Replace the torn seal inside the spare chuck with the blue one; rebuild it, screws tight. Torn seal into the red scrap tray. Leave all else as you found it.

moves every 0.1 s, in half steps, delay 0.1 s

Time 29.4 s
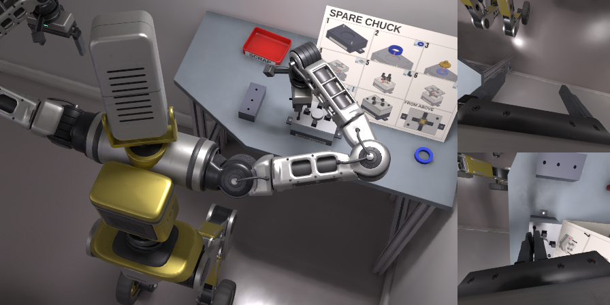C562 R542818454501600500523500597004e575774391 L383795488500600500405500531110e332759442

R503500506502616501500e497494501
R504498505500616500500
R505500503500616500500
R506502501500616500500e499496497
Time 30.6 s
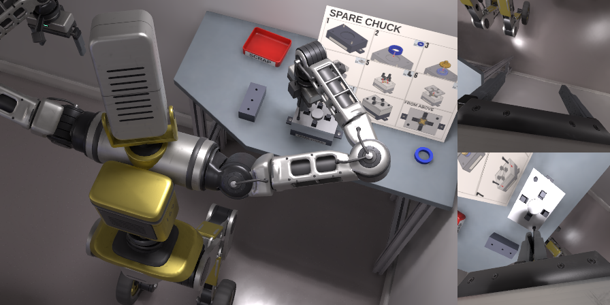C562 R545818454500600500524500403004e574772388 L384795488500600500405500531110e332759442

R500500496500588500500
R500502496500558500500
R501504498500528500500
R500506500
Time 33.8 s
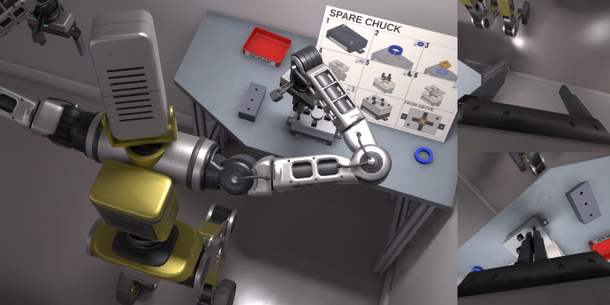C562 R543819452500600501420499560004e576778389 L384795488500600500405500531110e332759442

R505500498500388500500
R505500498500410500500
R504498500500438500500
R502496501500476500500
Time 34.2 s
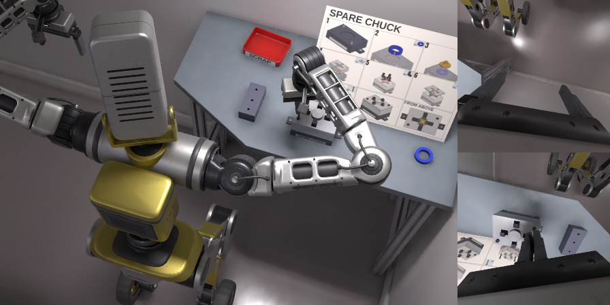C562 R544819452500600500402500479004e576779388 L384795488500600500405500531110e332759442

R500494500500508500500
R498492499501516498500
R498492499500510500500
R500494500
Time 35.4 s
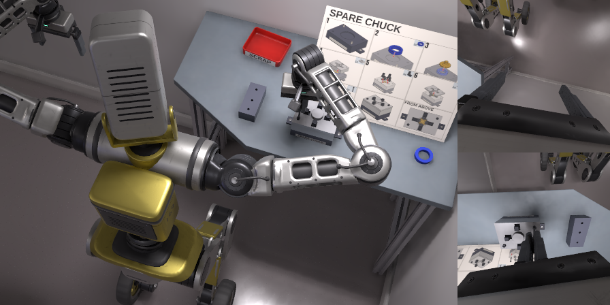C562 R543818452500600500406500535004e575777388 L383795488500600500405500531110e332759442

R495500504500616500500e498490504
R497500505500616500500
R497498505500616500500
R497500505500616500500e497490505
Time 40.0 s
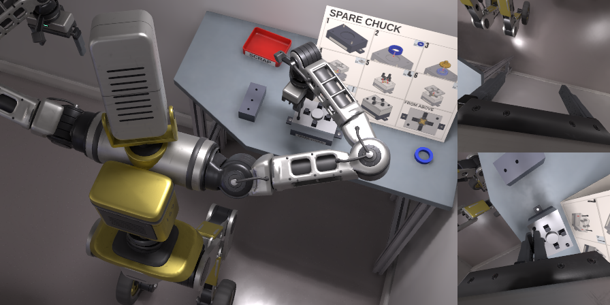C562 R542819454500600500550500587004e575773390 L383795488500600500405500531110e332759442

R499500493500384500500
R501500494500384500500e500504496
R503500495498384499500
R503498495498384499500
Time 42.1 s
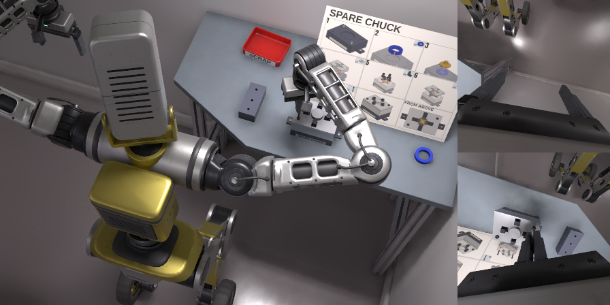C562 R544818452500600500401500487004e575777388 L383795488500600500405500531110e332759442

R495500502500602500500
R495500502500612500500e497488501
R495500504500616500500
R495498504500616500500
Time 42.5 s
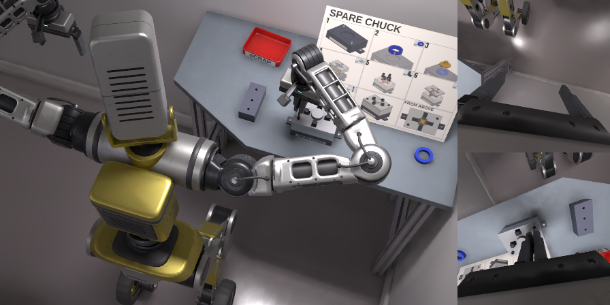C562 R543818452500600500423500563004e575775389 L384795488500600500405500531110e332759442

R497500505500616500500
R499500506500616500500e497490505
R499500506500616500500
R499500506500616500500
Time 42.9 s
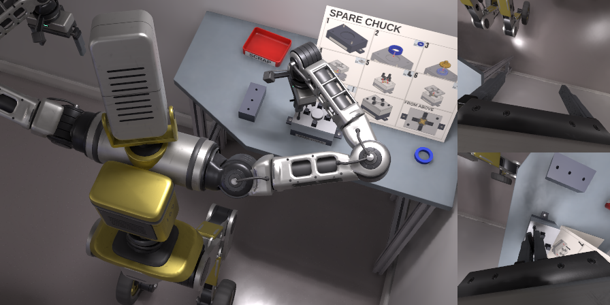C562 R542818453500600500501500600004e575774390 L384795488500600500405500531110e332759442

R502500505500616500500e497488501
R503500506500616500500
R504498505501616498500
R505500503501616498500
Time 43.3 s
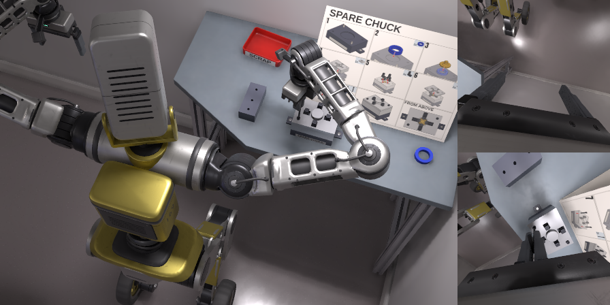C562 R543818455500600499578500562004e574772391 L383795488500600500405500531110e332759442

R508500502502616501500e498496495
R506500501502616501500e497490494
R505500498500614500500
R505500498498614499500
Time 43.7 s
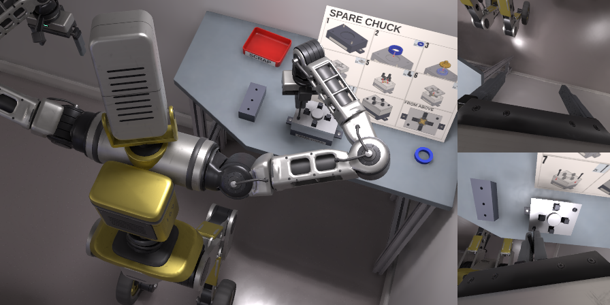C562 R544818455500600500598500478004e574771389 L384795488500600500405500531110e332759442

R506500497500616500500
R505500496500616500500e500498491
R503500495500616500500
R501500494500616500500
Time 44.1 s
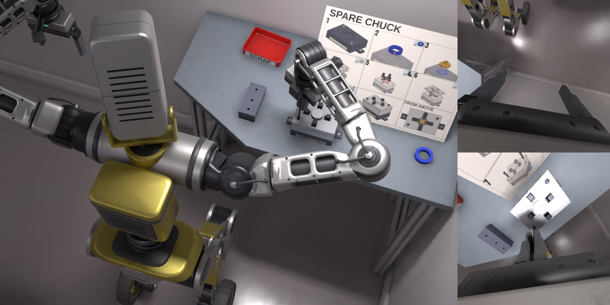C562 R545818454500600500555500416004e574771388 L384795488500600500405500531110e332759442

R501500494500612500500e497496492
R500500496500586500500
R499502497500556500500
R501504498499528502500e504512502
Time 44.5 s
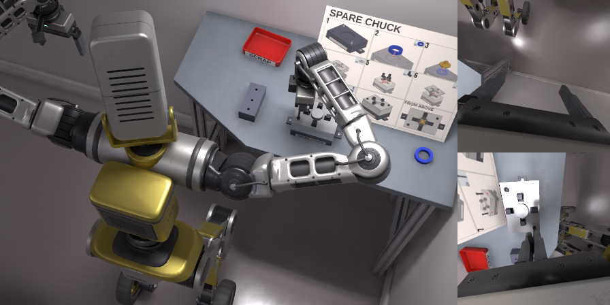C562 R545818453500600501474501403004e574771387 L383795488500600500405500531110e332759442

R501506498
R500506500500498500500
R499504502501492498500
R500504500
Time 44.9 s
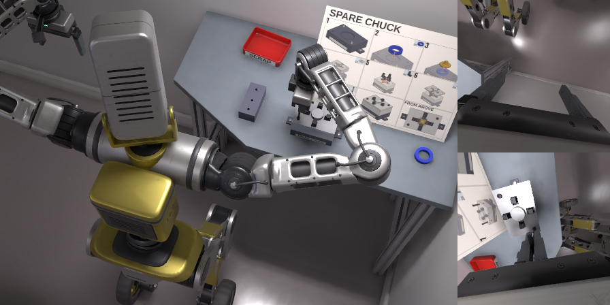C562 R545819453499600500467500406004e574772387 L384795488500600500405500531110e332759442

R500502500500498500500
hold
hold
R500500500500484500500
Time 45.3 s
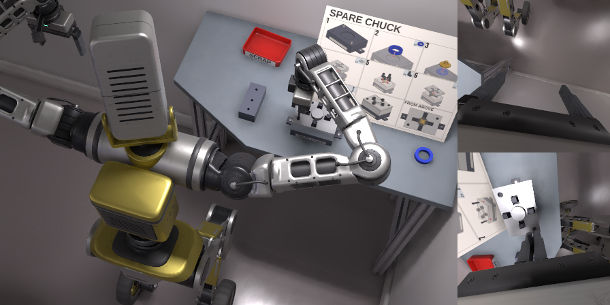C562 R545819453500600500470500405004e574773387 L384795488500600500405500531110e332759442

R501498503500462500500
R500498504500428500500
R499498506500398500500
R499500506500386500500
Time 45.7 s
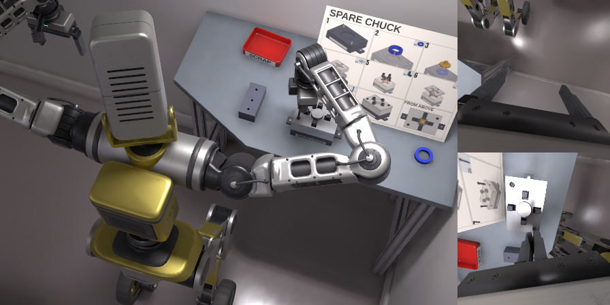C562 R545819453500600500511500401004e574773388 L384795488500600500405500531110e332759442

R497500505500386500500e499496506
R495500504500386500500
R495498504500384500500
R495498502500384500500
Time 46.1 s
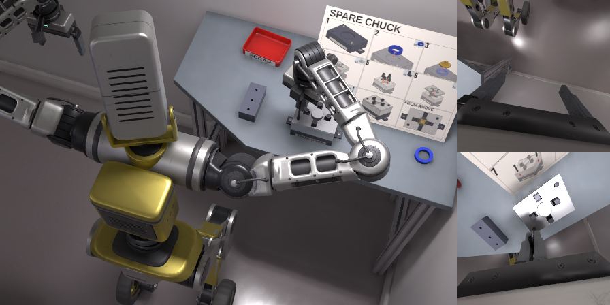C562 R545819455500600500584500445004e574773390 L383795488500600500405500531110e332759442

R495498502500384500500e500496500
R494500499500384500500
R494500499500384500500
R495500497500384500500
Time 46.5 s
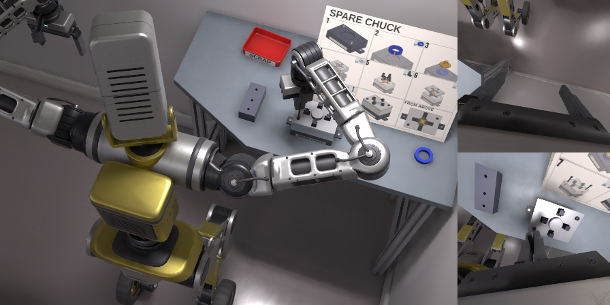C562 R543819455500600500595500530004e574773391 L383795488500600500405500531110e332759442

R496500495500384500500
R497498494500384500500e499500497
R498498495500384500500
R499498493500384500500
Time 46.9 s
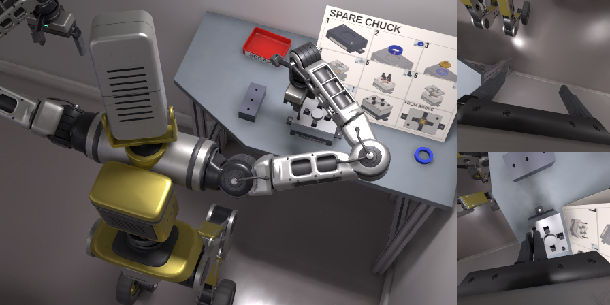C562 R542819454500600500536500593004e575775390 L384795488500600500405500531110e332759442

R501498494500384500500
R501500494498384499500e502504496
R503500495498384499500
R505498496500384500500
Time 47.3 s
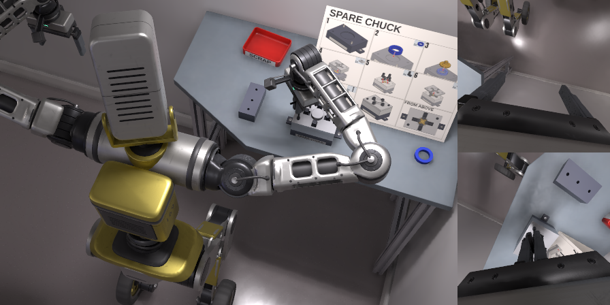C562 R542819452500600500441500581004e575777389 L383795488500600500405500531110e332759442

R506498497500384500500
R506500497501384498500e500504496
R505500498501390498500
R504500500500418500500
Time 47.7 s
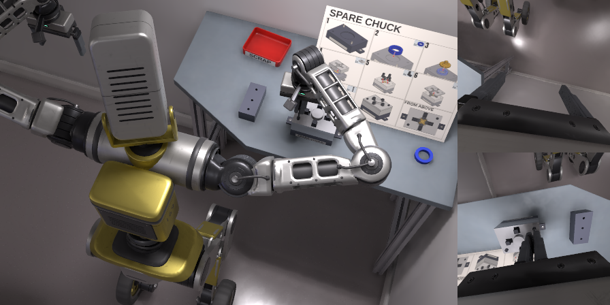C562 R543819452500600501400500507004e576778388 L383795488500600500405500531110e332759442

R504498500500450500500
R501498498500486500500
R498496499500512500500
R500492500500516500500
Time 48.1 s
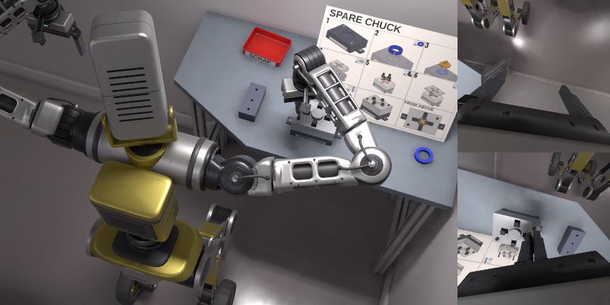C562 R544819452500600501401500488004e576779388 L383795488500600500405500531110e332759442

R500492500500510500500
hold
R499498502
hold
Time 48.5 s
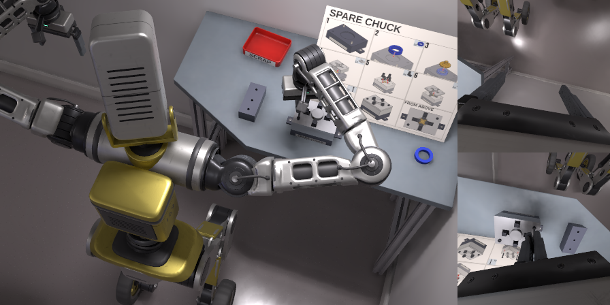C562 R544817452500600501400500494004e576779388 L383795488500600500405500531110e332759442

hold
R500480500e497486501
R503460499500502500500
R508460502500510500500
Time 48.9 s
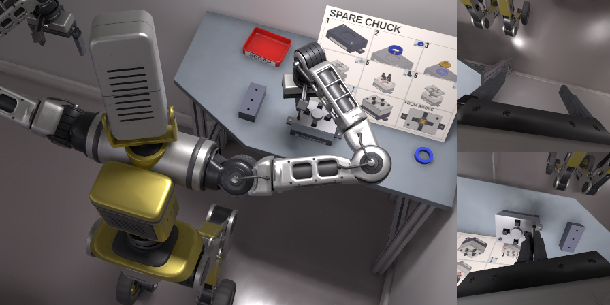C562 R544814452500600501400500495004e575777389 L384795488500600500405500531110e332759442

R512470502498526499500
R514478503498560499500
R512486504500590500500
R512492502500604500500e498494495
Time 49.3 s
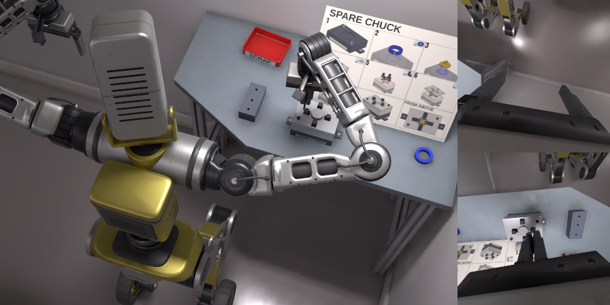C562 R546808452500600500404500528004e575775389 L383795488500600500405500531110e332759442

R514496503501606498500e498492495
R516496504501606498500e499496497
R516498504500606500500e499498497
R518498505500608500500e499498497
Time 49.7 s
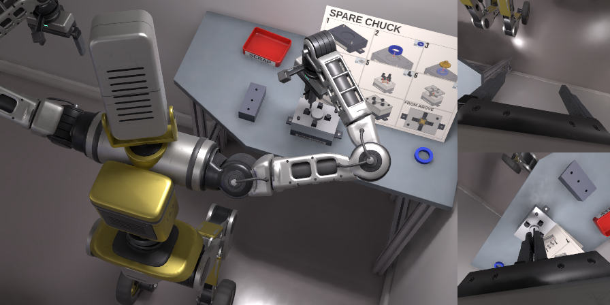C562 R550807453500600500464500593004e575774389 L384795488500600500405500531110e332759442

R519498503500608500500e499496497
R519498503500606500500e500498496
R518498505500606500500e500498496
R518498505501608498500e499498497
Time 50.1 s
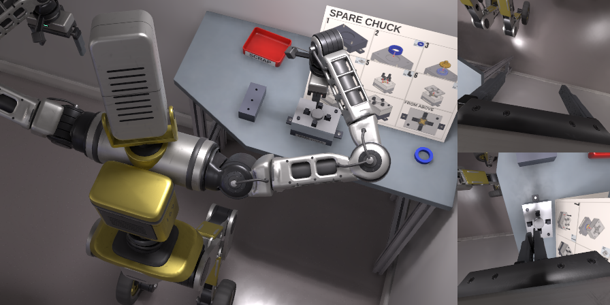C562 R554807454500600500544500590004e574773388 L383795488500600500405500531110e332759442

R518498505501608498500e499496497
R519498503500608500500
R519500503500606500500
R519500503500606500500
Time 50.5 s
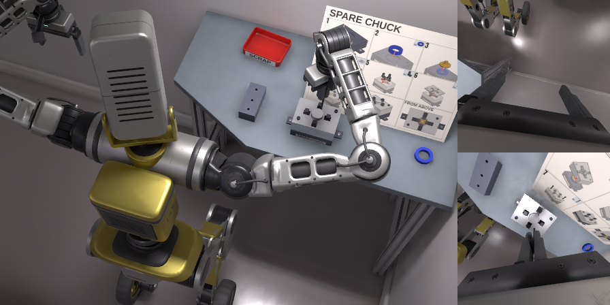C562 R558806455500600500593500538004e574772388 L383795488500600500405500531110e332759442

R518498505500608500500
R518498505500608500500e498494499
R518498505501606498500e497490496
R518498505501606498500e498494499
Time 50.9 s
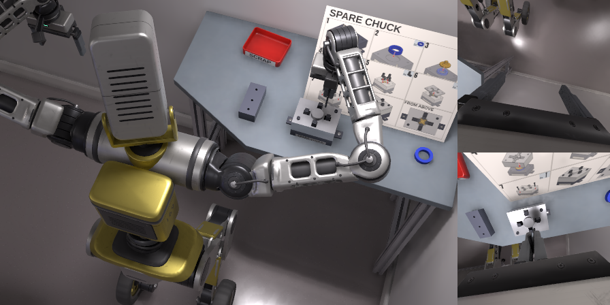C562 R562806456500600500586500449004e574772388 L384795488500600500405500531110e332759442

R519500503500608500500e498496499
R519500503500608500500e498494499
R516498504500608500500
R515500506500606500500
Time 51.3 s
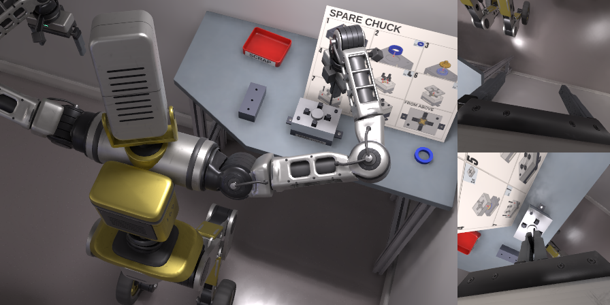C562 R566806456500600500530500405004e574771387 L384795488500600500405500531110e332759442

R514504503500606500500
R512504502500608500500e498496499
R512506502500604500500e498494499
R513510505500580500500e500498500
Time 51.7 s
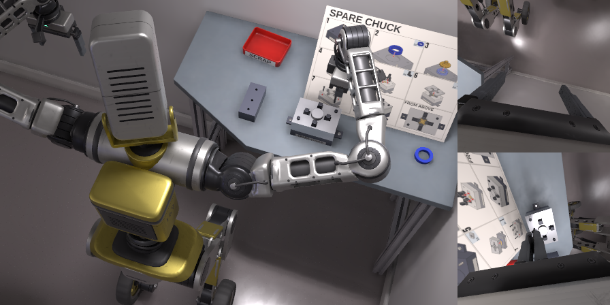C562 R569807457500600500443500418004e574770387 L383795488500600500405500531110e332759442

R514520503500552500500
R511530501500526500500
R504532500500508500500
R502520501
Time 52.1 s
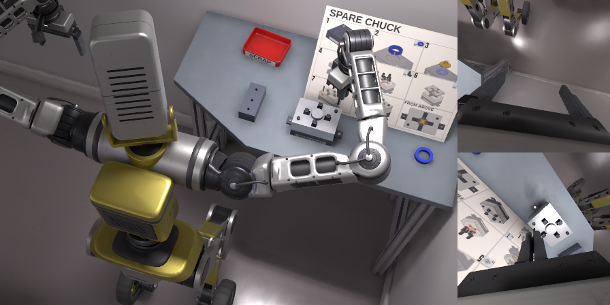C562 R572812458500600500424500434004e574771387 L384795488500600500405500531110e332759442

hold
hold
hold
R500508500500502500500
R500518500
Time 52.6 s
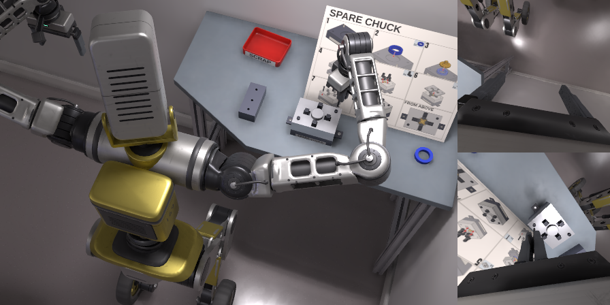C562 R572813458500600500424500435004e574773387 L383795488500600500405500531110e332759442

R500520500500502500500
R500518500
R498514499500502500500
R500510500
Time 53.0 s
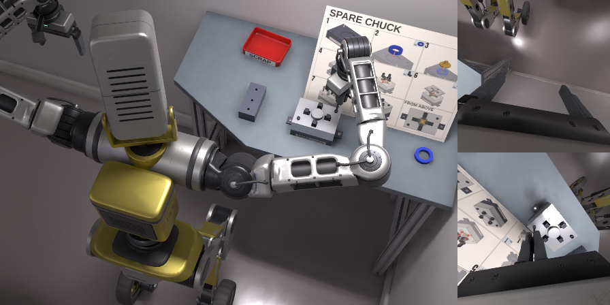C562 R572818458500600500423500436004e575774386 L384795488500600500405500531110e332759442

R500508500
R500508500500498500500
R500506500500494500500
R500506500500492500500
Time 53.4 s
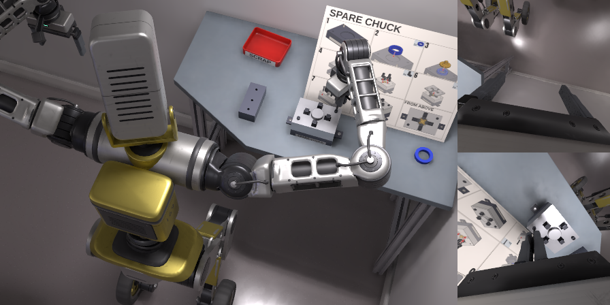C562 R572819458500600500424500435004e575775386 L383795488500600500405500531110e332759442

hold
R500500500500498500500
hold
hold
R502500501500476500500
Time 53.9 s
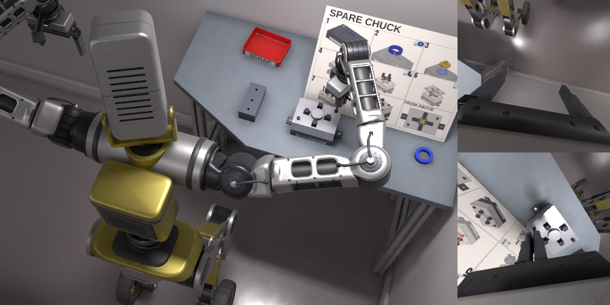C562 R572820458500600500426500433004e575775386 L383795488500600500405500531110e332759442

R501500503500446500500
R503500504500418500500e498494504
R502500505500396500500
R501500507500386500500
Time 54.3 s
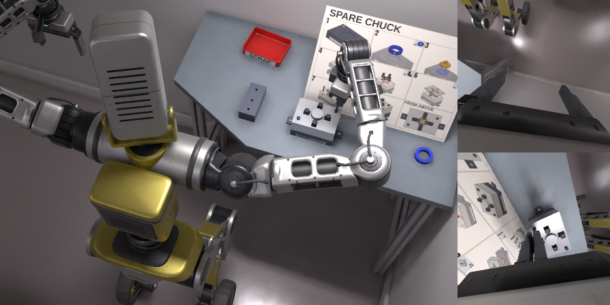C562 R572820459500600500466500406004e575775387 L384795488500600500405500531110e332759442

R499500506500384500500
R499500506500384500500
R497500505500384500500e499494506
R495500504500384500500
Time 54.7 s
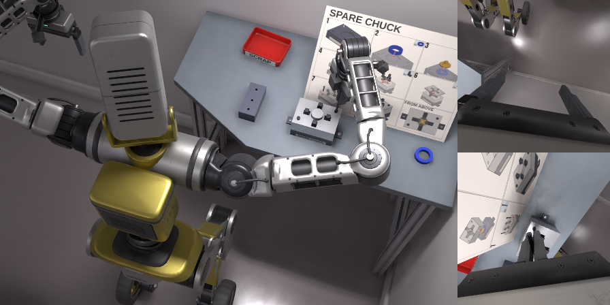C562 R572820460500600500551500414004e575774389 L383795488500600500405500531110e332759442

R494500503500384500500
R494500503499384502500
R493500501499384502500e500500500
R494500499502384501500
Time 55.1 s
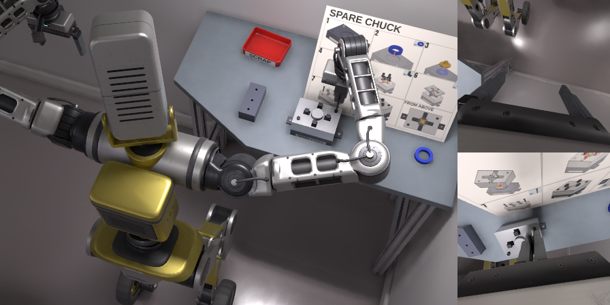C562 R571820461500600499599500486004e575775390 L384795488500600500405500531110e332759442

R494500499502384501500
R495500497499386502500
R495500497499386502500e500500500
R496500495500384500500
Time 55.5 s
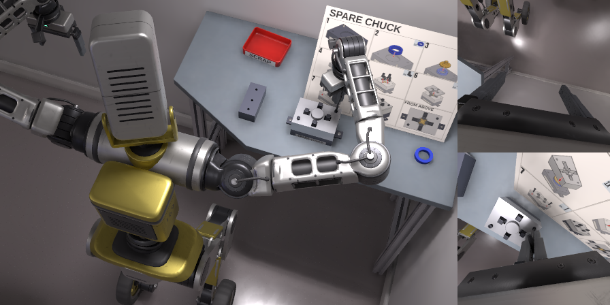C562 R570820460500600500581500559004e575776389 L384795488500600500405500531110e332759442

R497498494500384500500
R499498493500384500500
R499498493500384500500e500502496
R501498494500384500500
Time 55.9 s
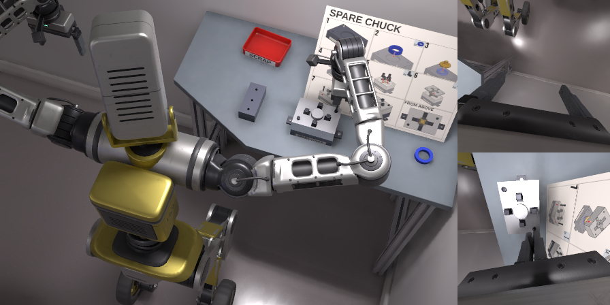C562 R569820459500600500505500600004e575777388 L384795488500600500405500531110e332759442

R503498495500384500500
R503498495500384500500
R505500496500388500500e500500496
R504500497500408500500
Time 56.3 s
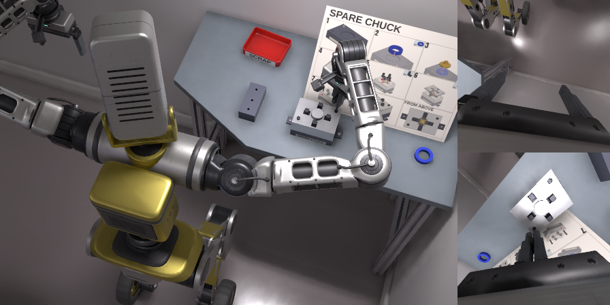C562 R570820458500600501426500567004e576779387 L384795488500600500405500531110e332759442

R503498499500436500500
R500496500500476500500
R498494499500510500500
R498492499500516500500
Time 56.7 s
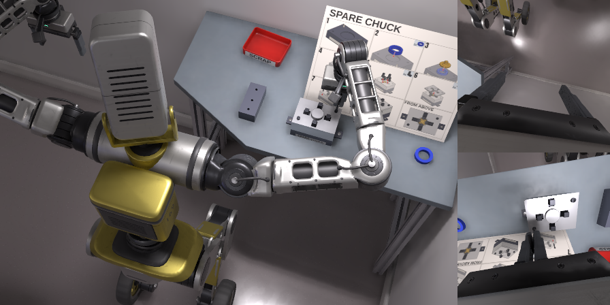C562 R570820458500600501403500525004e576779387 L384795488500600500405500531110e332759442

R500492500500510500500
hold
R500498500
hold
